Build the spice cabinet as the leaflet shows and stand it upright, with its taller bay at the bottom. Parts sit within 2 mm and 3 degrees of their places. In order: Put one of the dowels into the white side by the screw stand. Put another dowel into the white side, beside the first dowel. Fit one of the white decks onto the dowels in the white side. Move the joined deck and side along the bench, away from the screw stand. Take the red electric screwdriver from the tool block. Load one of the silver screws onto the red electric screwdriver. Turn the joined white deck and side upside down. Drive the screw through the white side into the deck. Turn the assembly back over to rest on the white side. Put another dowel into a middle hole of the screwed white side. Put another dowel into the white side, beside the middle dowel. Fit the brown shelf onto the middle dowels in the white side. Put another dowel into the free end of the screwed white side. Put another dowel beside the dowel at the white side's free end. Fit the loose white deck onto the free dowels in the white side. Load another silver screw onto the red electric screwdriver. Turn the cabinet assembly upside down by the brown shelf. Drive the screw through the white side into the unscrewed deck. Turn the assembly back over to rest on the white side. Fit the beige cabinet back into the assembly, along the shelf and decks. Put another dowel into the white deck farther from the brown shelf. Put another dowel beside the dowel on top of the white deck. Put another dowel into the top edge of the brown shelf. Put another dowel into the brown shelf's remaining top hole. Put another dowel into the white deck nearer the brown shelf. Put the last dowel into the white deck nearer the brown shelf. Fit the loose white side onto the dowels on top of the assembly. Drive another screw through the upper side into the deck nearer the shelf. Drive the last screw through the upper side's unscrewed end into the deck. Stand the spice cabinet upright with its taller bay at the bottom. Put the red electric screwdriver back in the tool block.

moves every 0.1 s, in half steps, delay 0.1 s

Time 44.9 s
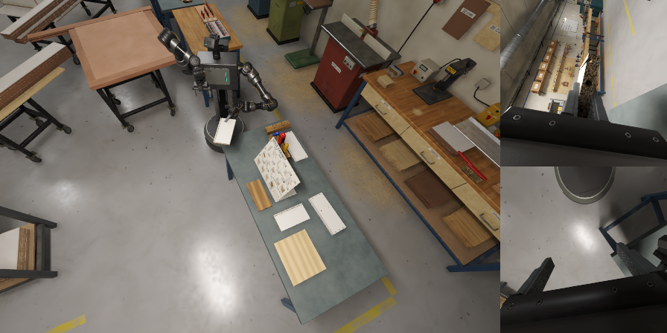C561 R411813585500600500600500501110e359717621 L458833535451501413501600500016e557849601

hold
L502496499496500501500
hold
L500498500496500501500
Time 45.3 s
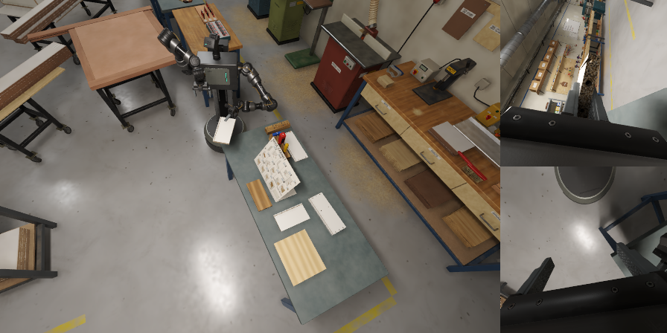C561 R411813584500600500600500501110e359717621 L458833535450501413500600501016e557849601

hold
hold
R500498500 L500494500496500499500
R501490502e500490500 L501486502e502488499
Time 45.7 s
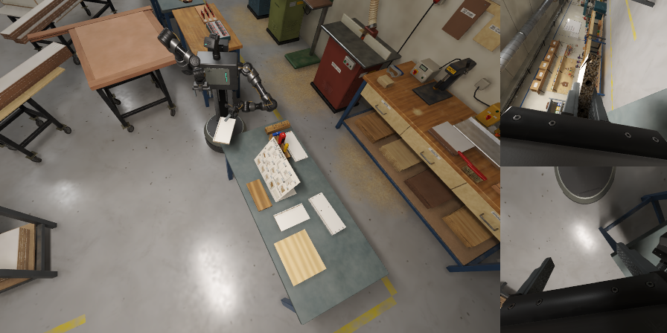C561 R411813584500600500600500501110e359717621 L458833535451500413499600501016e557849601

R501478502e500478500 L501476502e502476499
R499466503e500466500 L500464500e502464499
R499458503e500460500 L498456501e501462502
R498448501e499454503 L500446500e500454500
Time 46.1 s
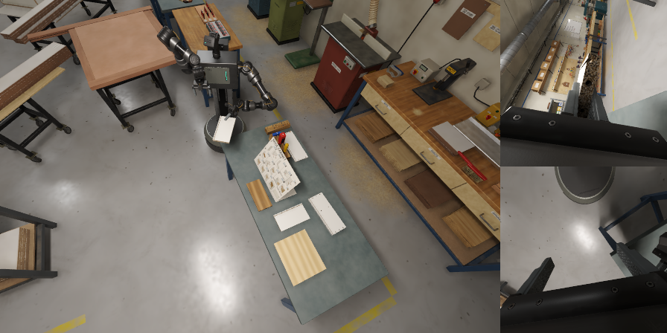C561 R411808585500600500600500501110e359711621 L458829535450500413500600500016e557843601

R500444500e499452504 L500440500e501450497
R500446500e499452504 L500444500e500452500
R501450502e501454502 L500448500e500456500
R500456500e500456500 L500454500e499460504
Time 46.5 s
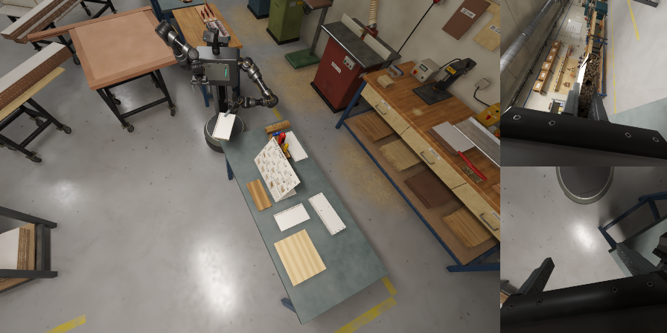C561 R411797585500600500600500501110e359702622 L458817535450500413500600500016e557832600

R500456500e500456500 L500452500e499460503
R500458500e499456498 L501454502e499462504
R501454502e500454500 L501452502e499458503
R499452503e500454500 L500452500e501456502
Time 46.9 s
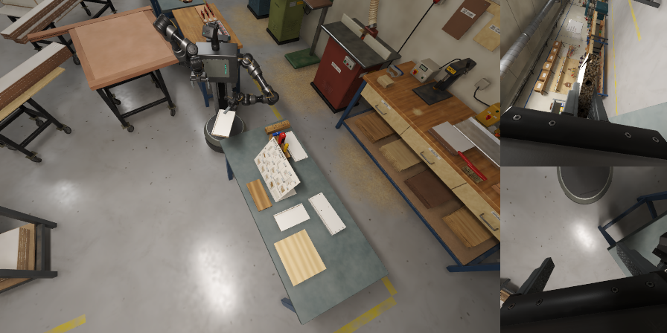C561 R411789584500600500600500501110e359693622 L458809535450500413500600500016e558824600

R499454503e500454500 L498452501e499458503
R498454501e500454500 L500452500e499458503
R500454500e500454500 L498452501e499458503
R500454500e500456500 L500452500e499458503
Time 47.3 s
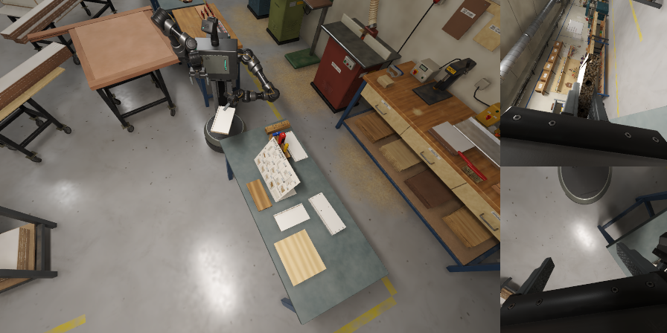C561 R411779584500600500600500501110e359684622 L458799535450500413500600500016e557814600

R501456502e500456500 L500452500e499460503
R501458502e501456497 L501454502e499462504
R501454502e500454500 L501450502e499458503
R498456501e500454500 L500452500e499458503
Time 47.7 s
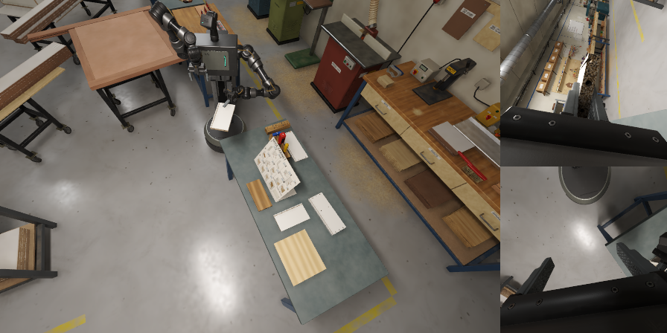C561 R411771584500600500600500501110e359675622 L458791535450500413500600500016e557806600

R498454501e500454500 L500452500e499458503
R499456503e499454498 L500454500e499460504
R501460502e502456495 L498458501e498464507
R501472502e502464493 L500470500e498474507
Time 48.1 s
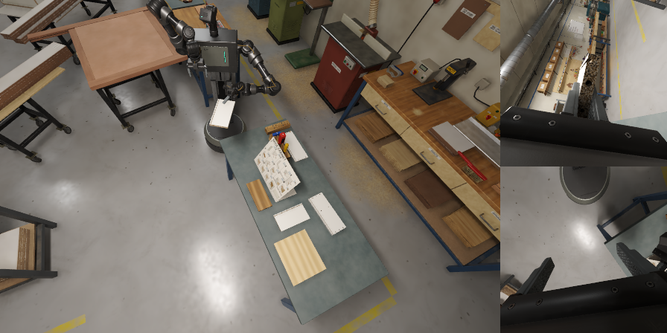C561 R411762585500600500600500501110e359666622 L458782535450500413500600500016e557797601

R500484500e502480495 L500482500e498486505
Le499496503
hold
hold
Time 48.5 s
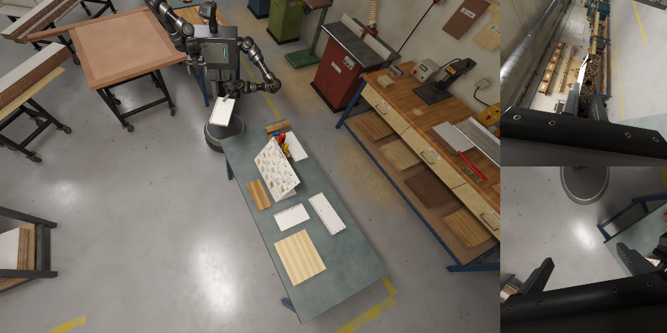C561 R411759584500600500600500501110e359663621 L458779535451500413500600500016e557795601

L499496503
hold
E501500
E517500
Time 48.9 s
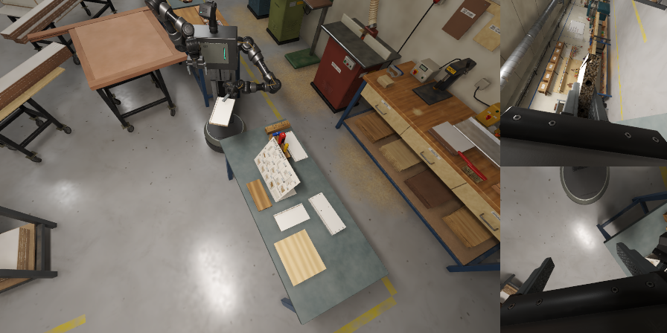C561 R411759584500600500600500501110e359663621 L458779535451500413500600500016e557795601

E545500
E577500
E596499
E594499
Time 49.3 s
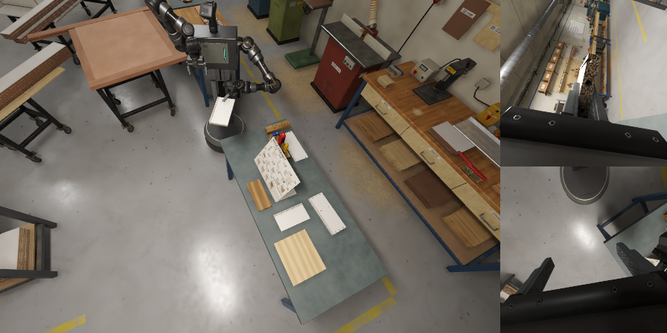C561 R411759584500600500600500501110e359663621 L458779535451500413500600500016e557795601

E569499
hold
R500500502
hold
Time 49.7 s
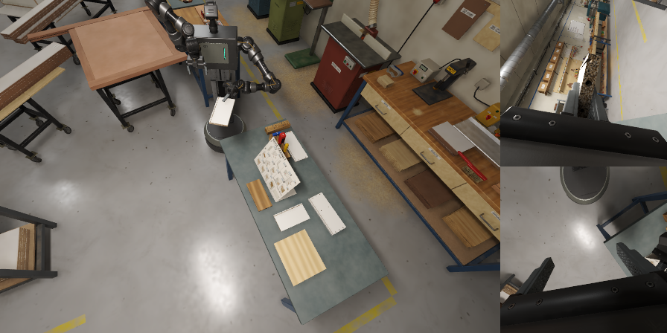C561 R411759584500600500600500501110e359663621 L458779535451500413500600500016e557795601

hold
hold
hold
L502490500492506487500
L504482501484510473500
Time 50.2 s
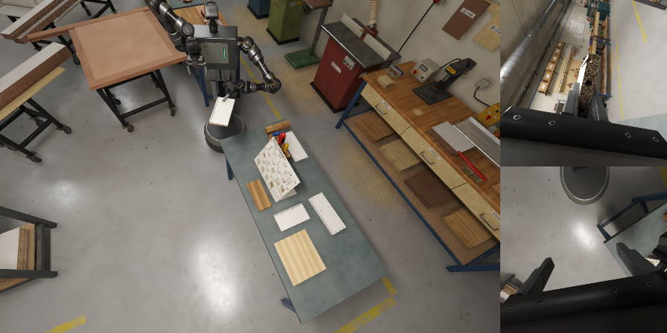C561 R411759584500600500600500501110e359663621 L458779535449500414502600499016e558793601

L506472501475516460500
L506472503473518452500
L508468503473518448500
L508468503471518447500
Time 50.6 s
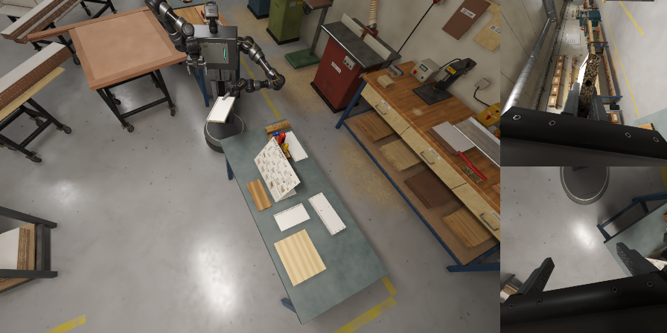C561 R411759584500600500600500501110e359663621 L459775535441503419527595484016e566778600

L508468503471518447500
L508470503471518447500
L508470503473518450500
L508470503473520450500
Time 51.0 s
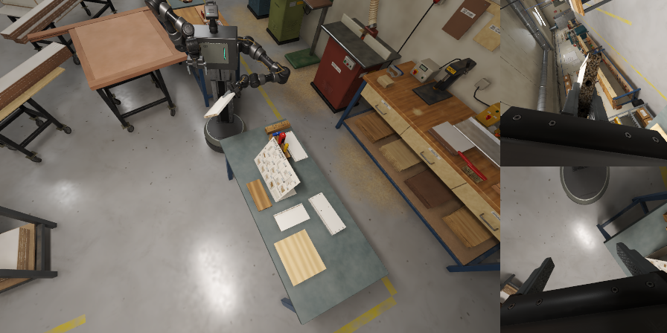C561 R411759584500600500600500501110e359663621 L461769536433514427558571461016e571762600

L508470501471520449500
L508470501471518449500
L510472501471518449500e501430496
L510472503471518449500e498430500
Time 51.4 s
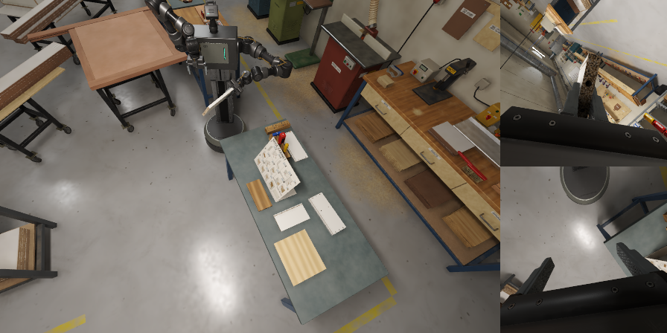C561 R411759584500600500600500501110e359663621 L462765536430525433570543444016e572748600

L512472504471520451500e498442502
L511474506471524451500
L513480508472526454500
L515484510472528456500
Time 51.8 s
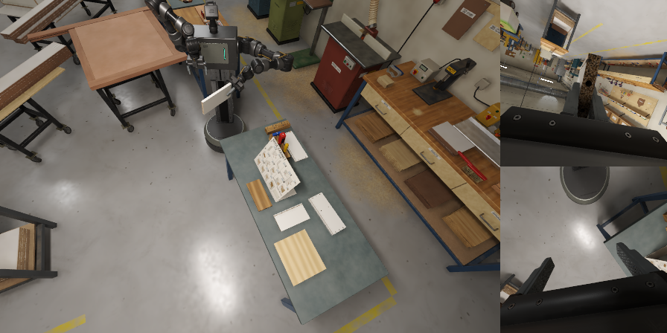C561 R411759585500600500600500501110e359663621 L464760537431538438569506427016e572737600

L518486513472532458500
L520490517471534460500
L519494519473536462500
L521496519475538462500
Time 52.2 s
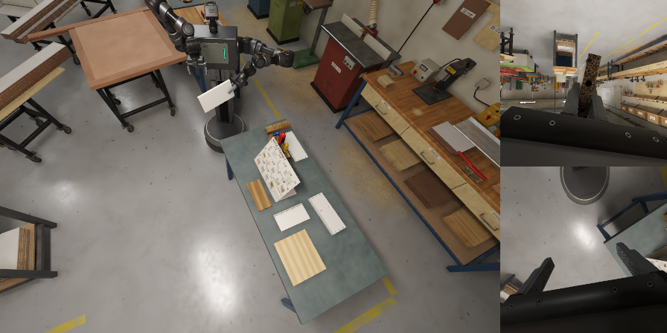C561 R411759584500600500600500501110e359663621 L468759539431549446547474416016e572732602

L521498519475538460500
L524498518475538462500
L521498519475538462500e497468510
L523498520475540462500
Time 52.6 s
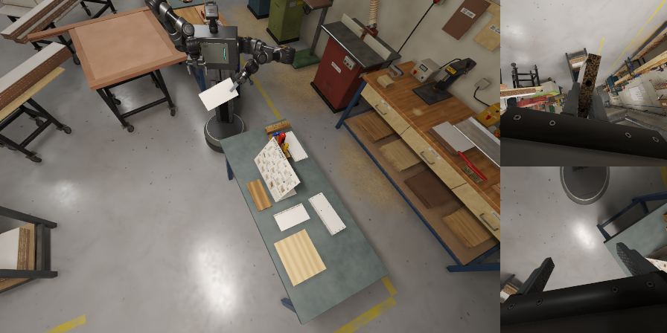C561 R411759584500600500600500501110e359663621 L473759544434562458508450414016e572726604

L523500520475540464500
L525502522474542468500
L527506522474544470500
L527508524476548472500
